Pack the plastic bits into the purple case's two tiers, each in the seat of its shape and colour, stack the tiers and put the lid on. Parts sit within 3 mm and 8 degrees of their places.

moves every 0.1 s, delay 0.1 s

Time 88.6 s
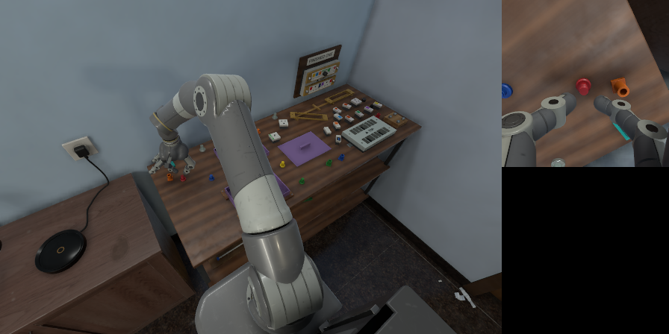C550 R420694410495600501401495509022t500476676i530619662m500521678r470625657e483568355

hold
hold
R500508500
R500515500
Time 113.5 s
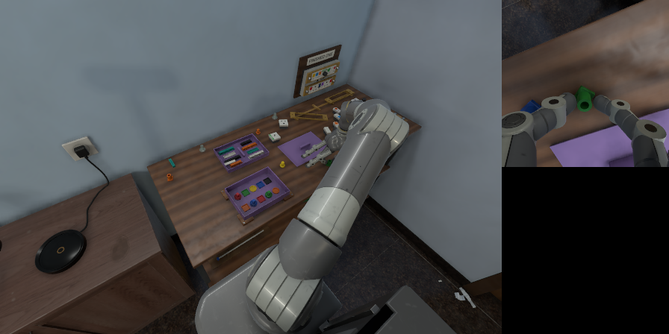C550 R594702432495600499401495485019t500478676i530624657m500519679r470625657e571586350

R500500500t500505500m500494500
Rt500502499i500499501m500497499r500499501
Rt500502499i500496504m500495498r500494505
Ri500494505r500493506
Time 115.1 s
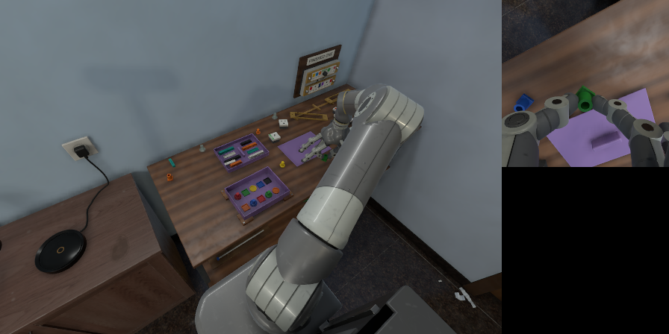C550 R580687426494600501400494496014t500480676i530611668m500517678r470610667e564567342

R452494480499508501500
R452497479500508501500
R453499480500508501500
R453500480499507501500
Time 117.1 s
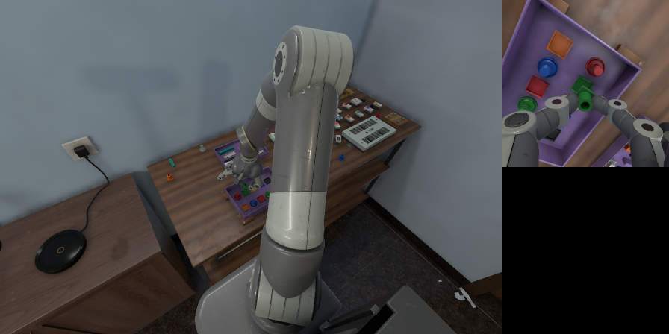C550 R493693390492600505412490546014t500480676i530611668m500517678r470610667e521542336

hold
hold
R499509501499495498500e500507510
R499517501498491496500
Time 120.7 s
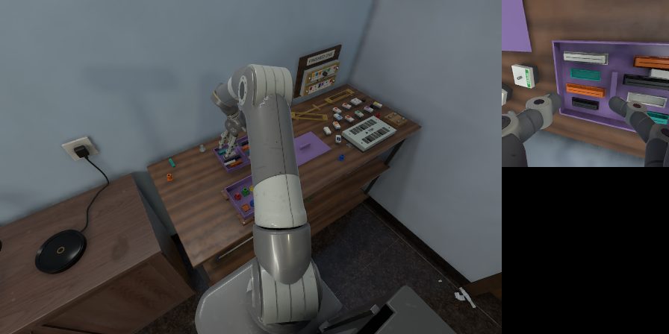C550 R494685452527594522418535454060t500457676i530622659m500541678r470624657e506568360

hold
hold
hold
R500506500
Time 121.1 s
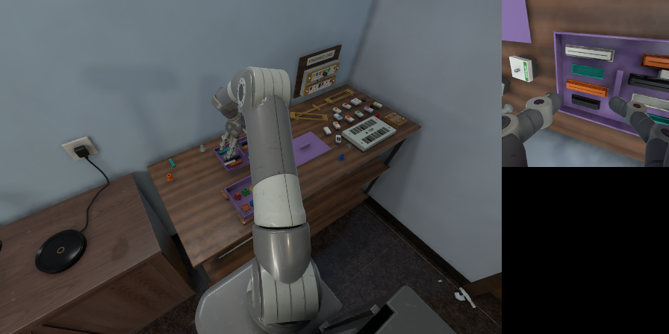C550 R494687453527593524420536452060t500457676i530622659m500541678r470624657e506568360

R500513500
R500513500
R500509500
R500506500
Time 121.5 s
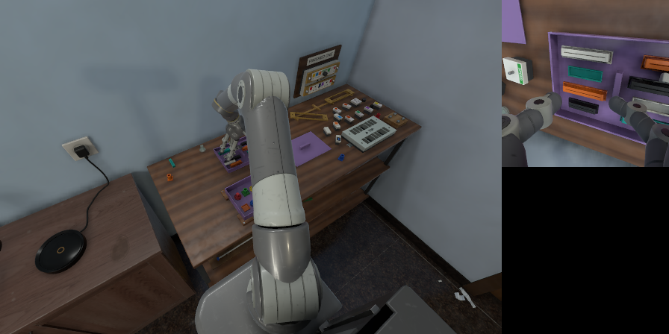C550 R494691453527593524420536452060t500457676i530622659m500541678r470624657e505570361

R500504500
R500503500
R502502501
R504502502
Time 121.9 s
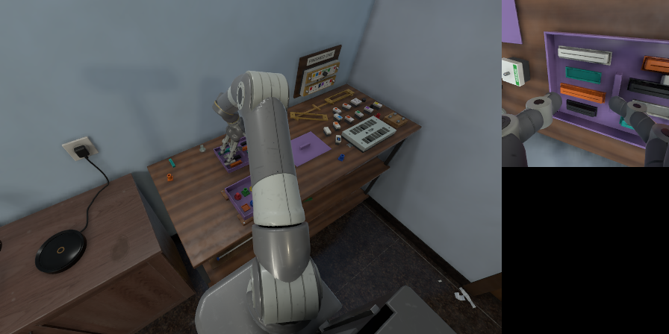C550 R494693453527593524420535452060t500457676i530623659m500541678r470624657e505571362

R505503502
R506502503i500504496
R506500504i500502498
R507500504i500503498
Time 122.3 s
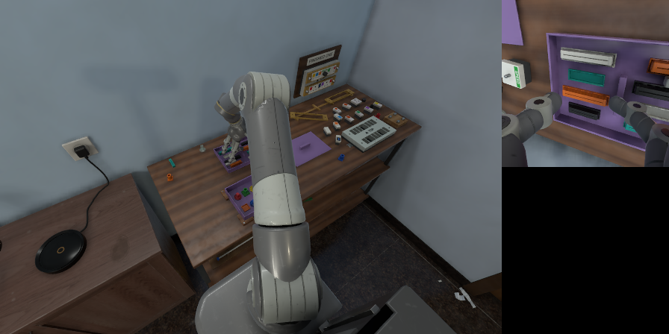C550 R496693455527593524419535452060t500457676i530623658m500541678r470624657e507572363

R507501503i500503497
R507500503
R506500503
R504500502
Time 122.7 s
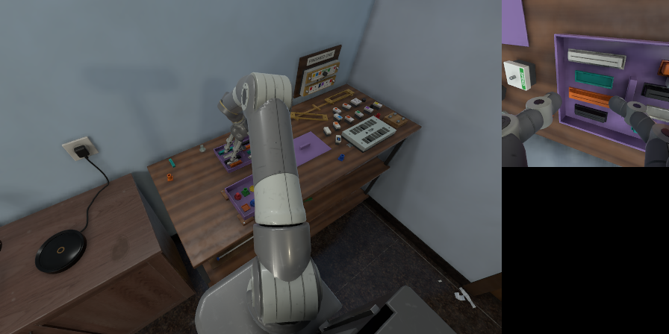C550 R499694456527593524419536453060t500457676i530626656m500541678r470624657e508573363

Ri500499501
hold
hold
hold
R501500501
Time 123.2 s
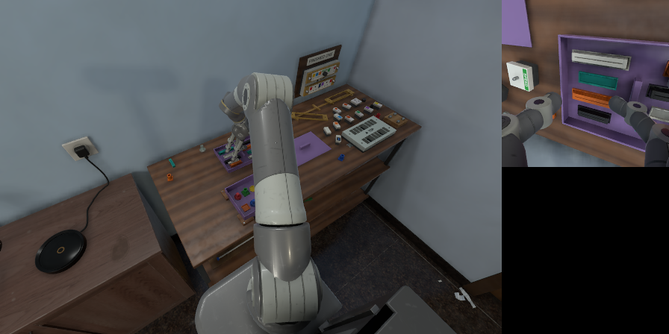C550 R500694456527593524420536453060t500457676i530625656m500541678r470624657e508573363

R503500502i500499501
R504500502
R503500502
R501499501i500499501
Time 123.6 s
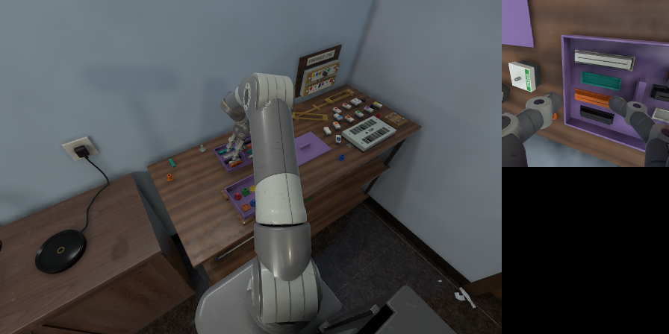C550 R501694457527593524419536453060t500457676i530625657m500541678r470624657e509573363

R500497500
R500493500
R499490498
R493491492497501502500
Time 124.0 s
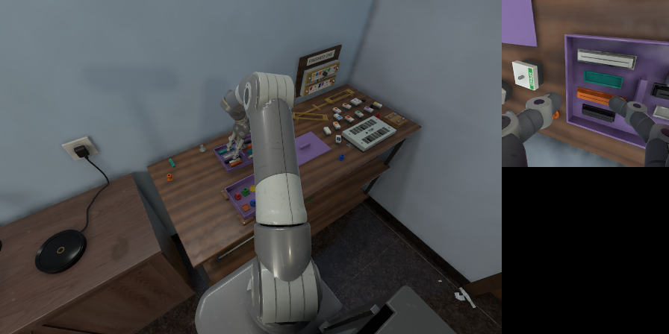C550 R501691457527593525420536452060t500457676i530624657m500541678r470624657e509571362

R486495485494501505500e508497499
R480497480491501507500e511499500
R477499476490501508500
R473500473489501509500
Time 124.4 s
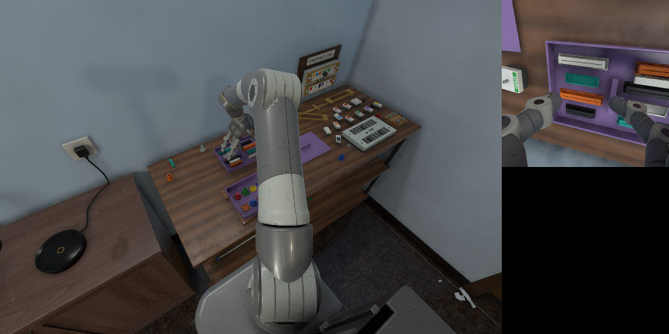C550 R492689448518597513416522450060t500457676i530624657m500541678r470624657e512570362

R472502472488501510500
R474506475489501510500
R480510479490501508500
R487513486492500506500
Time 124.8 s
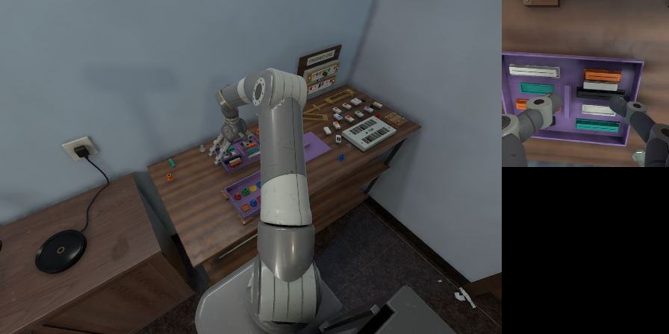C550 R481692437505600497414503449060t500457676i530624657m500541678r470624657e515572363

R493513493495500505500
R498508498497500503500
R500503499
hold
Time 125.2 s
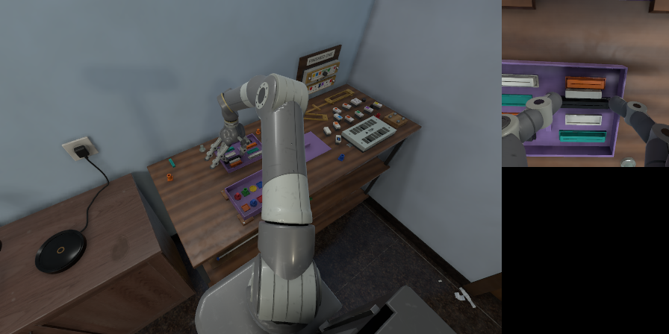C550 R479695435500600492414496449060t500457676i530624657m500541678r470624657e516575365

hold
R500506501496502497500
R500512502492503494500t500503500i500499501m500495500r500499501
R498514503491503493500t500502500i500500499m500498500r500501500
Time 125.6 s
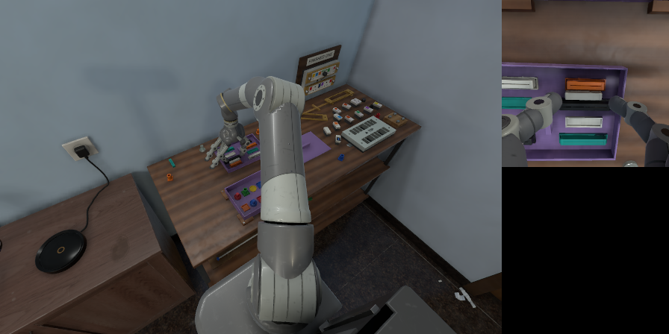C550 R479698436504599486413497451060t500458676i530624657m500540678r470624657e512581367

R499512502491503493500t500504499i500499501m500495499r500499501
R500509500t500501500i500501499m500501500r500501500
R499506500m500501500
R500502500t500499501
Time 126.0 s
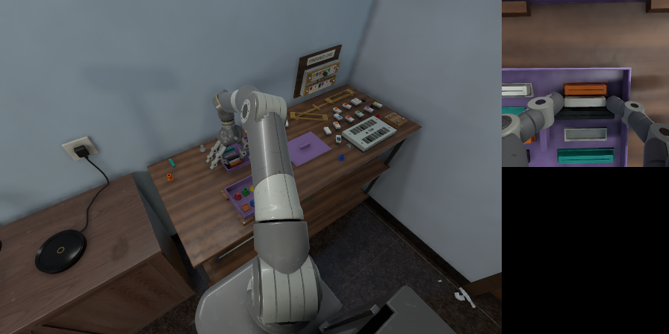C550 R479702436510597478411498454055t500460675i530624657m500538678r470625656e507589370

R500502500500500500500
hold
Rt500499500m500501501
Rt500504500m500497501
Rt500505500m500496501
R500502500t500501500m500499500
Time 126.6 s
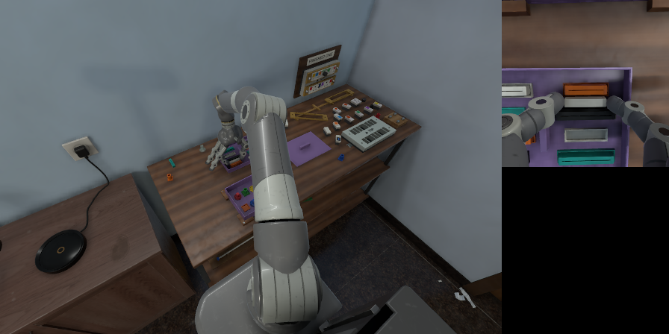C550 R479702436510597478411498454053t500461676i530625657m500537679r470623658e507590370

Rt500503499i500498502m500494498r500500499
Rt500507498i500493506m500488497r500496503
Rt500510498m500484497r500492506
Ri500492506m500486497r500492506
Rt500510498i500492506m500485497r500495504
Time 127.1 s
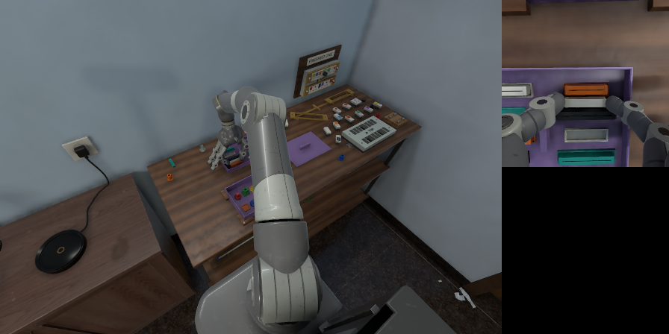C550 R479702436510597478411498454051t500462676i530619662m500536678r470614666e506590370

Ri500492506r500498501
Ri500492505
Ri500492505r500499500
Ri500492505r500495503
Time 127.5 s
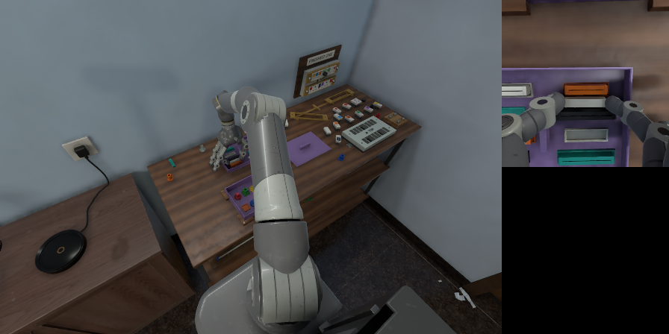C550 R479702436510597478411498454051t500462676i530609669m500536678r470609669e506590370

Ri500492505r500493504
Ri500492504r500493504
R500500499
R500499499r500496502
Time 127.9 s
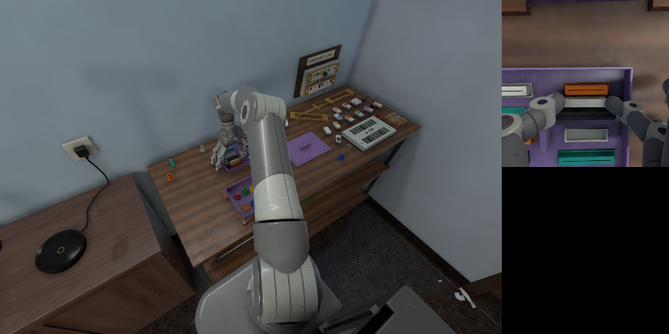C550 R479702436510597478411498454051t500462676i530600674m500536678r470602673e507590370

R500497500i500496502r500496502
R500496500
R500494500
R500492500
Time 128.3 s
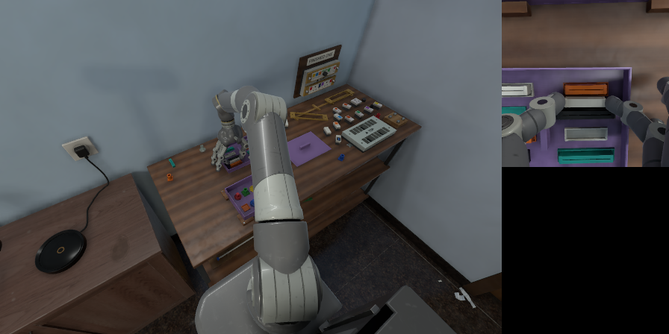C550 R479701436510597478411498454051t500462676i530595676m500536678r470598675e507589370

R500488500r500498501
R499484499
R495480494502502501500
R489478487505504503500
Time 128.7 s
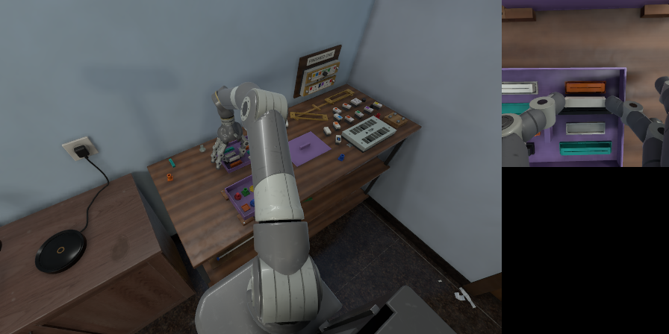C550 R479695435509597479411498454051t500462676i530595677m500536678r470597676e507583368

R482481477509506504500
R475486469511508505500
R470492464513509505500
R468496462514510505500e500459471
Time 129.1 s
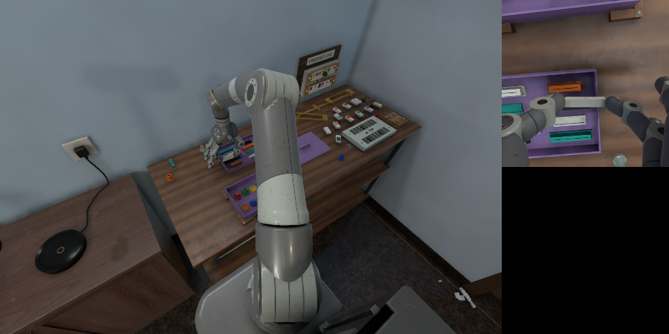C550 R468688423501600495406499465051t500462676i530595677m500536678r470597676e510563357

R468499461515510505500e492463469
R469500463515510505500e480467467
R472500468513509504500e473473469
R477500474512507503500
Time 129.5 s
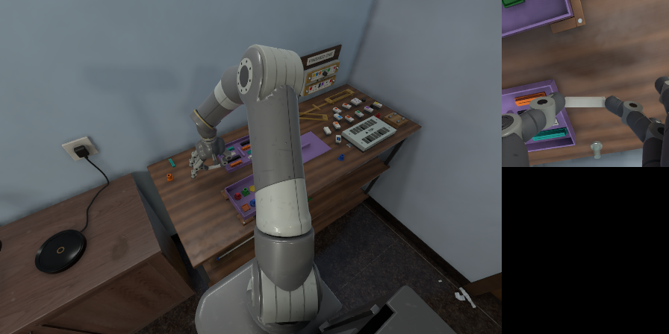C550 R455687409496599515402499478051t500462676i530595677m500536678r470597676e502549344

R480501477511507502500
R482501479510507502500e469488475
R484501482509506501500e472492478
R486501483508505501500e469494477
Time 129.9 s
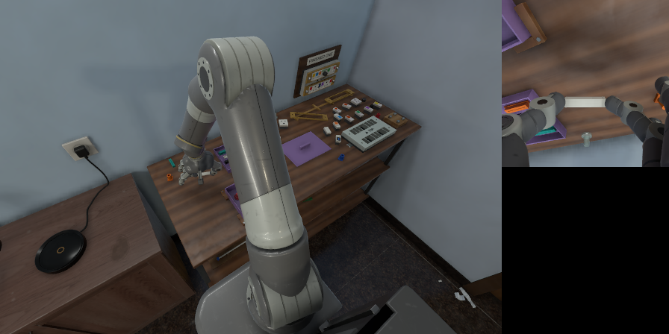C550 R447688400495595532401499488051t500462676i530595677m500536678r470597676e488543333

R485501483508505501500e466496474
R485502483508506501500e466499473
R485503483509506500500e468502475
R486503484509506500500
